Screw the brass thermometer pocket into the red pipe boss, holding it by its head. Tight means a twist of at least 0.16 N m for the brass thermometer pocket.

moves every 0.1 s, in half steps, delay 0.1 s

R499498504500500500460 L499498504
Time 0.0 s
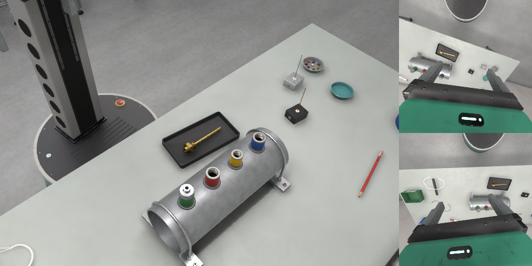C551 R441589367500600500563499577110e349548361 L506588447500600500563500578110e540548533

R510502508500506500460
R525506514502514501460
R543514521506522500460
R558522527509530499476
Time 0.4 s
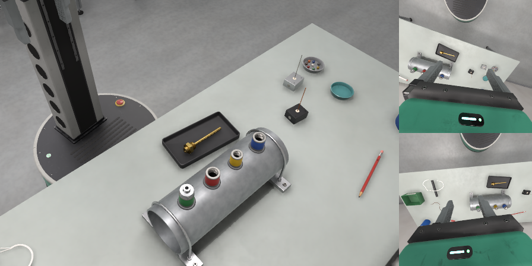C551 R445591369500600502569499573051e351547361 L506588447500600500563500578110e540548533

R562528528508536501500e560482499
R562530528506538500500e561482502
R559534529507536498500e558488501
R556536528509536499500e556494500 L499498504
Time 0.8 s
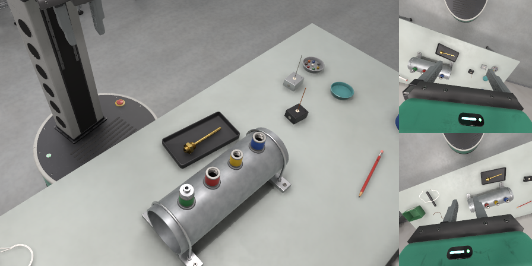C551 R458597374501600507585495552038e363544361 L506588447500600500563500578110e540548533

R552540526509538499500
R551544524509538499500
R551546524509536499500
R549548523509536499500
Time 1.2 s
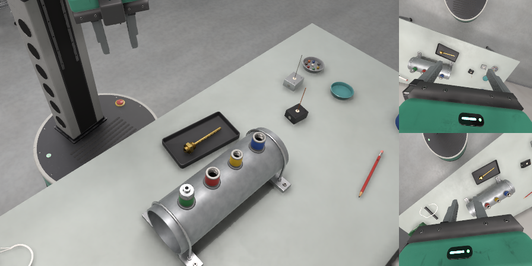C551 R471608379504599514597493523038e377544361 L506588447500600500563500578110e540548533

R545550522507536498500e547508501
R542552520507536498500e544508502
R540556519509536499500e543514499
R538560519509538499500
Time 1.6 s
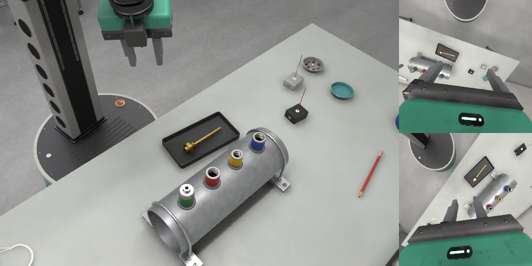C551 R480618383508598518600492499038e384545361 L506588448500600500563500578110e540549533

R536564518509538499500
R534566517507536498500
R530566516507536498500e535544488
R527570514508538501500e533550487
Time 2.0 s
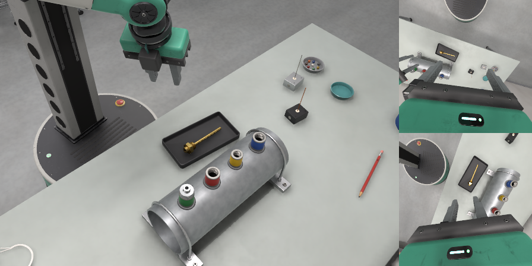C551 R488632386513597521596493471038e392549361 L506588447500600500563500578110e540549533

R525574512509536499500e534540494
R525576512509536499500e534538496
R521578512507536498500e528556489
R517584511508538501500
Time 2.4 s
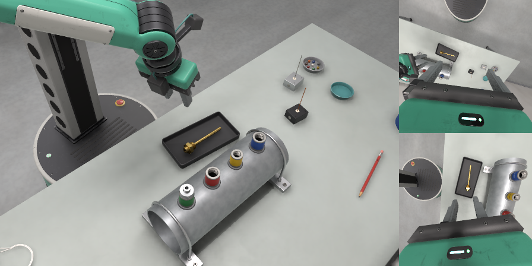C551 R494649389519595523584496446038e398558359 L506588448500600500563500578110e540548533

R515586510507534498500
R514590509507528498500e529558496
R510584508504520500500e522566493
R507574505
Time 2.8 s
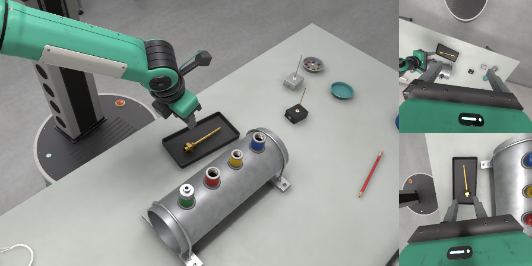C551 R497668390524594524569500428038e404569357 L506588448500600500563500578110e540549533

R502556505
R500540504
R500522504
R499510502
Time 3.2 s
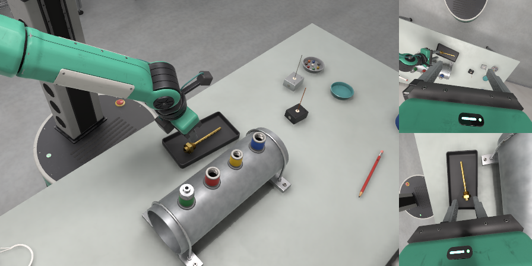C551 R498680391525594523568500426038e408579357 L506588448500600500563500578110e540548533

R499504502
hold
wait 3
R497496501
hold
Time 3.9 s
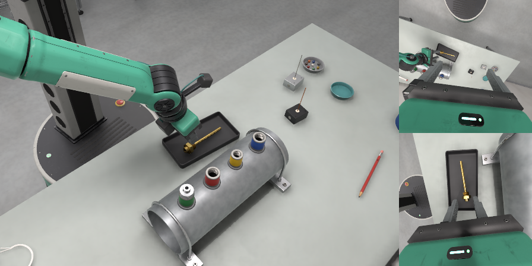C551 R499681391525594523568500426038e408579357 L506588448500600500563500578110e540548533

R497496503
hold
hold
R499502502
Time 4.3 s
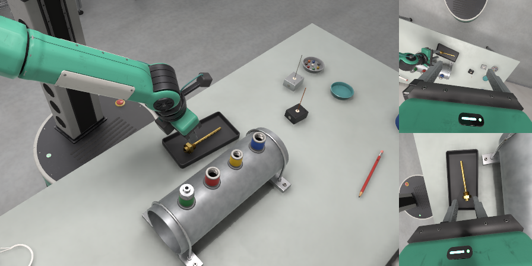C551 R498681391525594523568500426038e408579357 L506588448500600500563500578110e540548533

R499518502
R500536504
R502548505
R505552504500502500500
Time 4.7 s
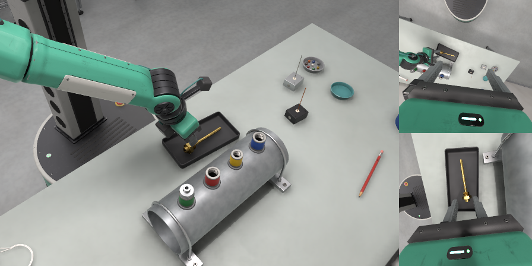C551 R499686391525594523568500426038e410583358 L506588448500600500563500578110e540548533

R502544505e512542502 Le501504496
R500536504e502544501 Le501504496
R499524502e502534501
R499516502e506524502
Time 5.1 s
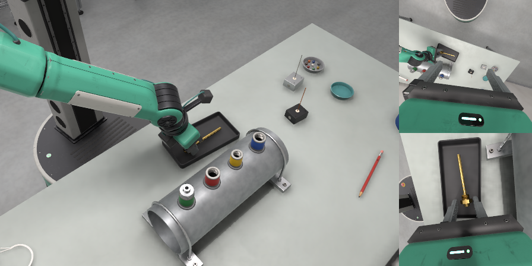C551 R499696392525594523567501426038e412591358 L506588448500600500563500578110e540549533

Le501502498
hold
R499496502
R497502503500500500462
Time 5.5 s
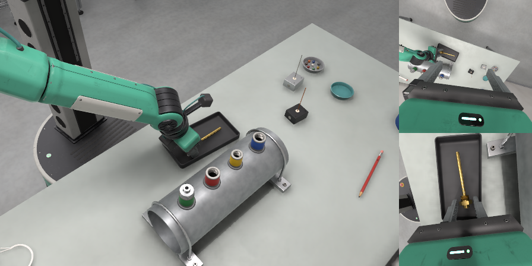C551 R500697392525594523567500426038e412591358 L506588448500600500563500578110e540548533

hold
hold
hold
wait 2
R496470499494496500500
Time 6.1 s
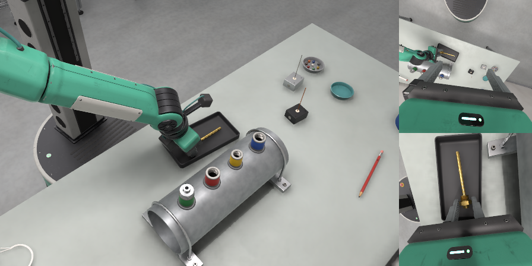C551 R499697392525594523567500426030e412591358 L506588448500600500563500578110e540548533

R496442494489492502500
R497428492480488503500
R494434493473482504500e510450508
R497434492467478507500e508462507
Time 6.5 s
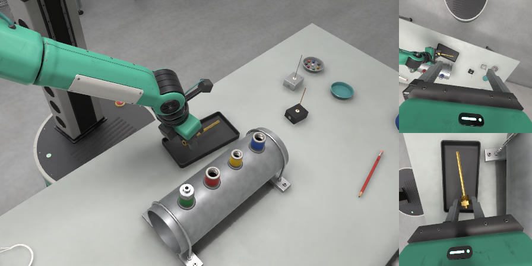C551 R499684390522597512574492433030e412580359 L506588448500600500563500578110e540548533

R499436491467478507500e513460511
R501436487468480505500e521446519
R501434487470480506500e523440524
R501432485469480508500e517448522
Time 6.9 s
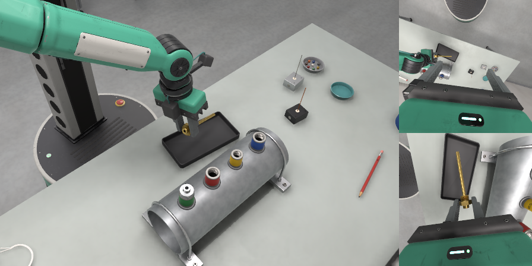C551 R499671388517598492584481449030e415569362 L506588447500600500563500578110e540548533

R501434485467480507500e510472512
R503434482468480505500e508474512
R503436480468478505500
R504436478467478507500
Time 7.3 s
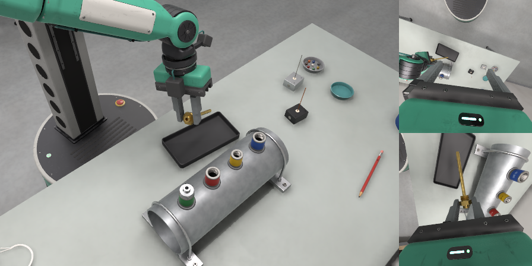C551 R500657384516594471591475468030e416560365 L506588447500600500563500578110e540548533

R504438478467480507500
R507438475467480507500
R507442475470480506500e507476515
R509444471468480505500e500490504
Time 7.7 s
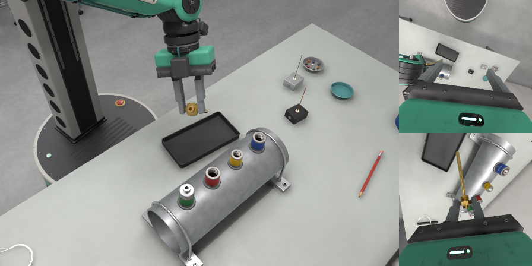C551 R501646379516587454596475486030e418553369 L506588448500600500563500578110e540548533

R508448469468478505500
R508452467467478507500
R511454466467480507500e503490508
R513458466468480505500e499506497
